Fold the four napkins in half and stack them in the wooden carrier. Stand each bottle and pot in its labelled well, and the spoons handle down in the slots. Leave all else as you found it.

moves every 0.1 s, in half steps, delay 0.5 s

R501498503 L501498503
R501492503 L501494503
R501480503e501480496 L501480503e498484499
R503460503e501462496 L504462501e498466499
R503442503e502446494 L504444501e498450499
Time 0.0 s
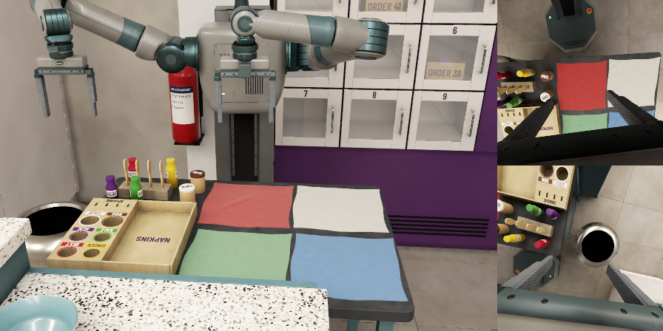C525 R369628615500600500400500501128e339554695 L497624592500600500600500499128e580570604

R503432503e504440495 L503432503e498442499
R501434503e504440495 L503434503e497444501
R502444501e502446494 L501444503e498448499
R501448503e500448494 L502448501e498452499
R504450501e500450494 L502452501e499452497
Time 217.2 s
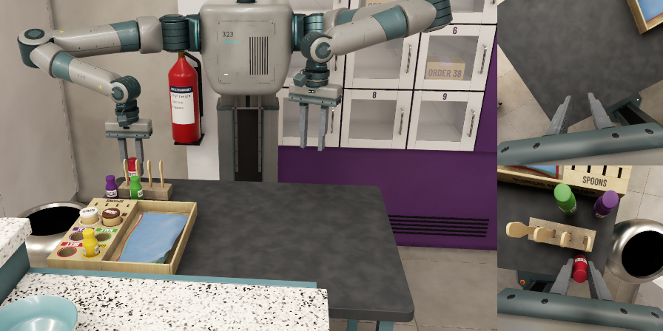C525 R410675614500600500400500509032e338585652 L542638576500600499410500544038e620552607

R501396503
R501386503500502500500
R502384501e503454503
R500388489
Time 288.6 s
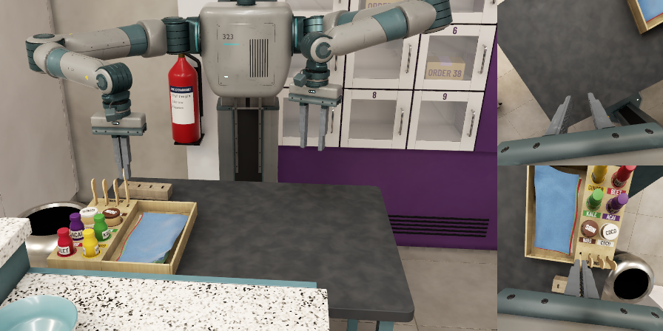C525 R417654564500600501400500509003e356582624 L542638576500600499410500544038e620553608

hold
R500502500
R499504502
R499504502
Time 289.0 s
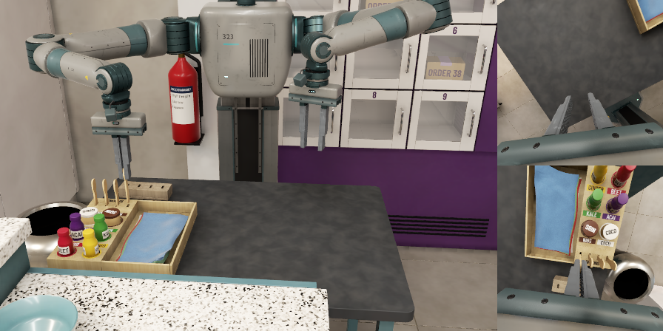C525 R417654564500600501400500509003e356582624 L542638576500600499410500544038e620553608

R501504503
R501504503
R501504503
R501504503
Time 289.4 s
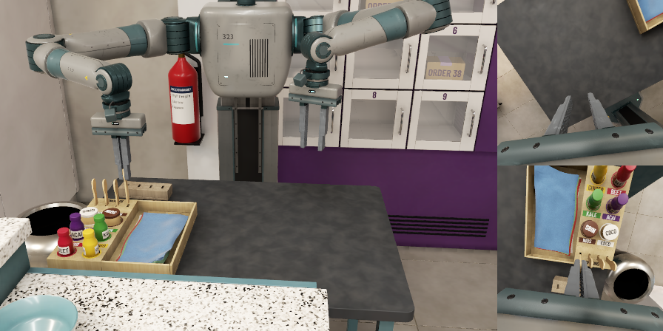C525 R416654564500600501400500509003e356583623 L542638576500600499410500544038e620553608

R501506503
R501508503
R501510503
R500512500
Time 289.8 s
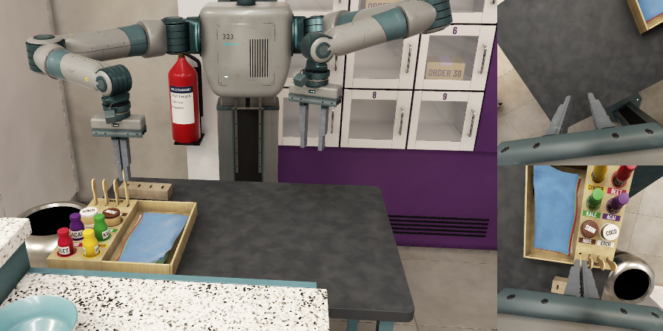C525 R416655564500600501400500509003e356583623 L542638576500600499410500544038e620553608

R500512500
R502512501
R501512503
R501512503
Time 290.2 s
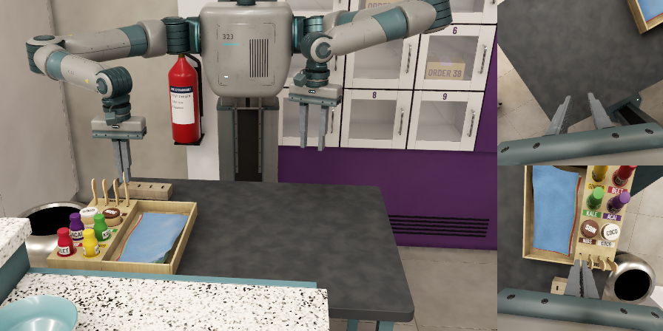C525 R416656564500600501400500509003e356584623 L542638576500600499410500544038e620553608

R501512503
R501512503
R501512503
R499510502
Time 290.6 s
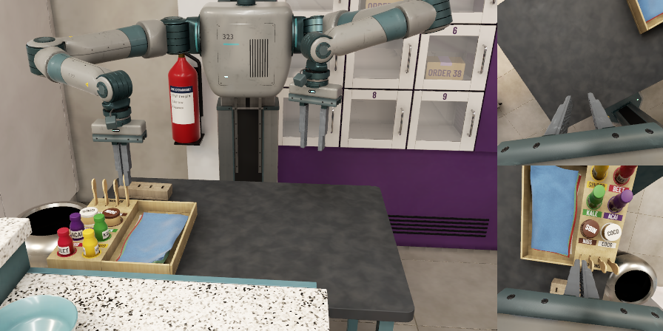C525 R416659564500600501400500509003e356585623 L542638576500600499410500544038e620553608

R499508502
R499506502
R501504503
R501502503
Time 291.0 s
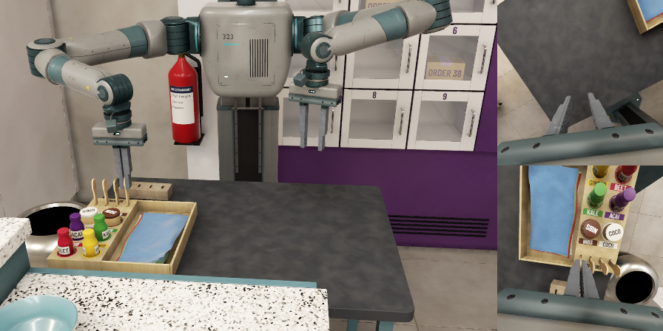C525 R417661564500600501400500509003e356586623 L542638576500600499410500544038e620553608

R501502503
R501502503
R502502501
R502502501
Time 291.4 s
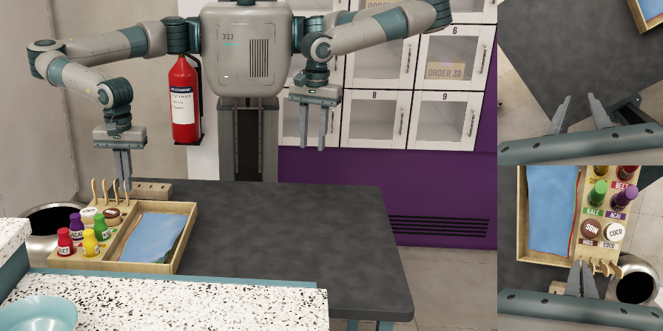C525 R416663564500600501400500509003e356587623 L542638576500600499410500544038e620553608

R501502503
R501502503
hold
hold
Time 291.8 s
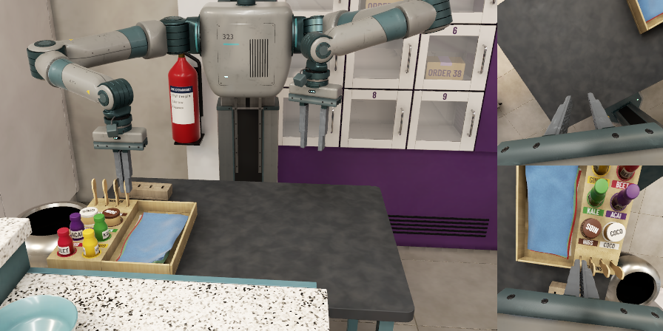C525 R416664564500600501400500509003e356587623 L542638576500600499410500544038e620553608

R501498503
hold
hold
hold
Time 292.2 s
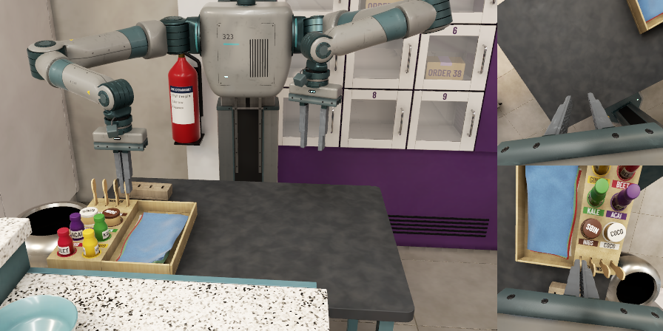C525 R416664564500600500400500509003e356587623 L542638576500600499410500544038e620553608

hold
hold
hold
hold
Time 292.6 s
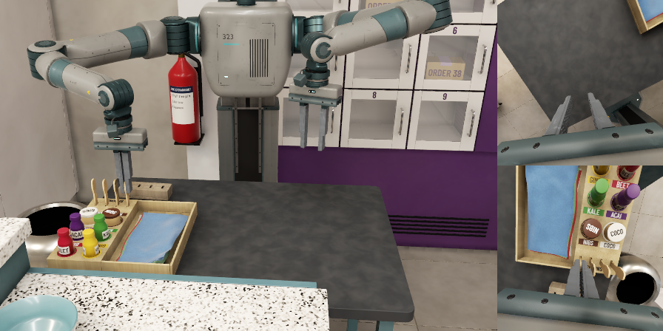C525 R416664564500600500400500509003e356587623 L542638576500600499410500544038e620553608

R499498502498500499513
R499496502
R499488502
R502476501
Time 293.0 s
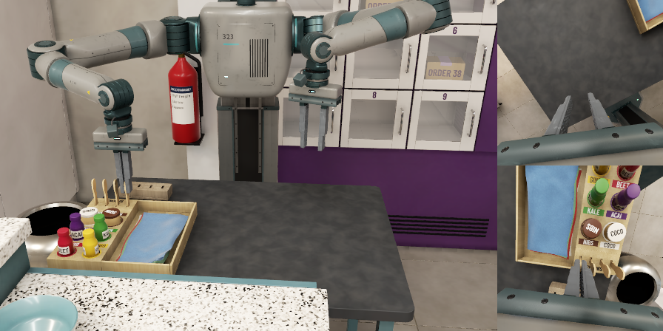C525 R417664564500600500400500509003e356587623 L542638576500600499410500544038e620553608

R502456501
R501436503
R500418506
R499410514500500500509
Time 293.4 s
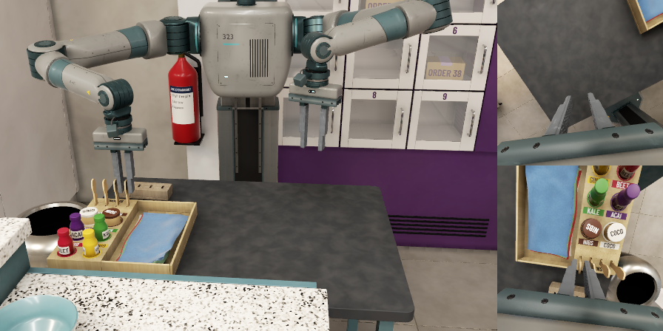C525 R416664564500600500400500509016e356587624 L542638576500600499410500544038e620553608

R494410528
R490416543500500500510
R485426561e476466534
R482436574500500500511
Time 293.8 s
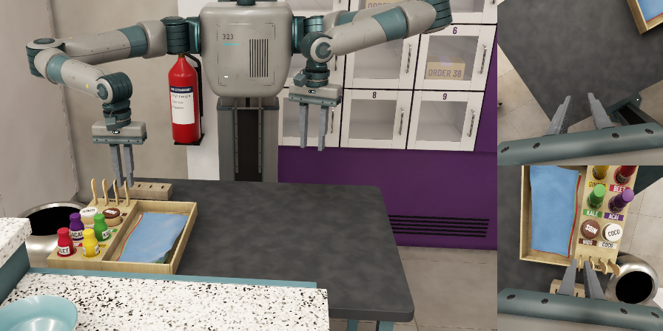C525 R416658564500600500400500509016e355585624 L542638576500600500410500544038e620553608

R479444582
R477450586502500501511
R477450586
R478452584502500501509
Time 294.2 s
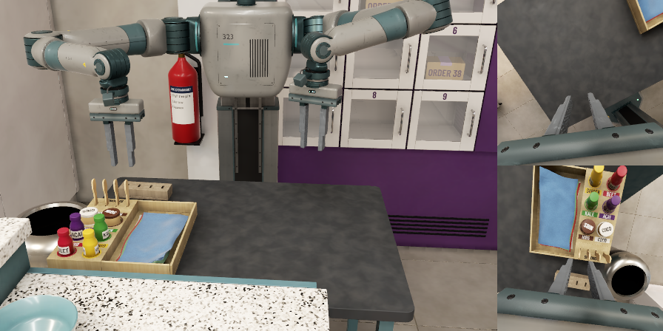C525 R415644568500600499400500509036e353580627 L542638576500600500410500544038e620553608

R480454578
R483458571503500499503
R486466557
R490476541
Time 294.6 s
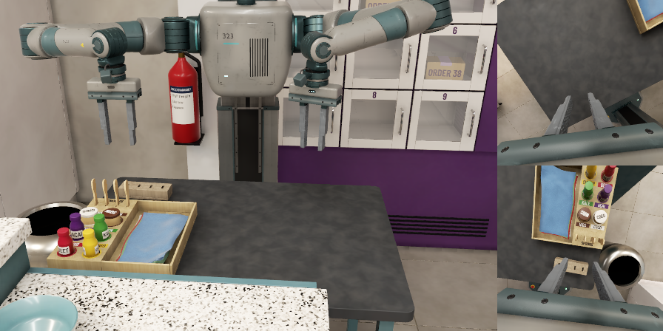C525 R412634580500600499400500509058e347575636 L542638576500600500410500544038e620553608

R495486524
hold
hold
hold
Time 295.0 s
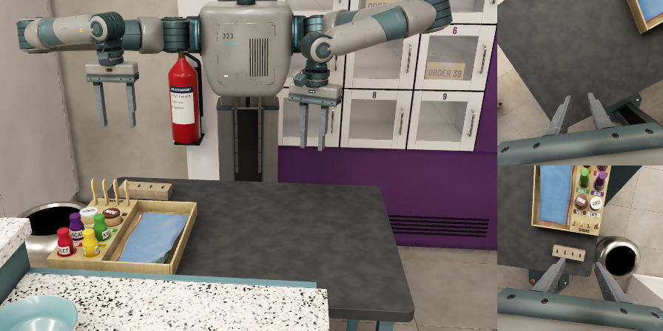C525 R409626593500600499400500509070e342573645 L542638576500600500410500544038e620553608

hold
hold
hold
hold
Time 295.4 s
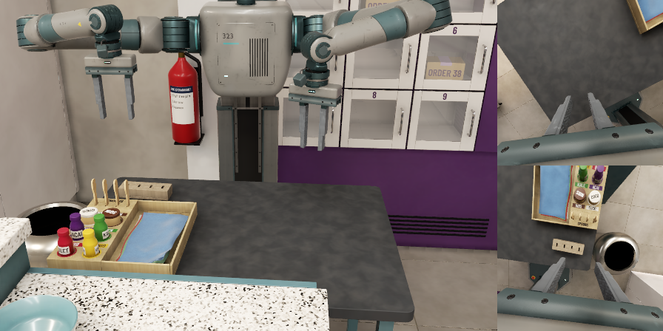C525 R407623598501600500400501509070e340573649 L542638576500600499410500544038e620553608

hold
hold
hold
hold
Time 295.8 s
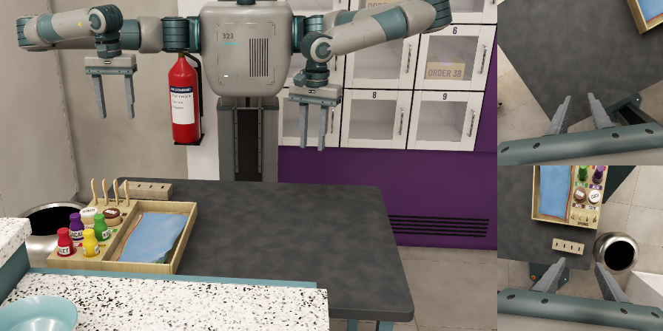C525 R407623598501600500400501509070e340573649 L542638576500600499410500544038e620553608

hold
hold
hold
hold
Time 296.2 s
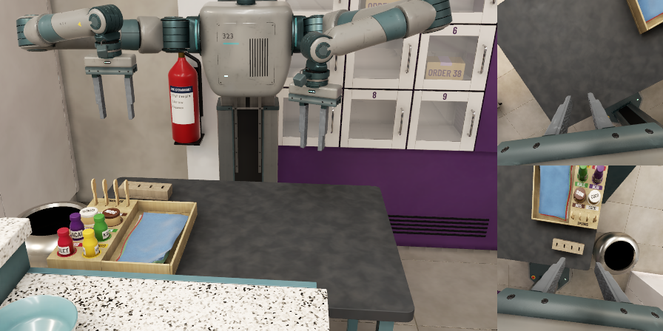C525 R407623598501600500400501509070e340573649 L542638576500600499410500544038e620553608

done
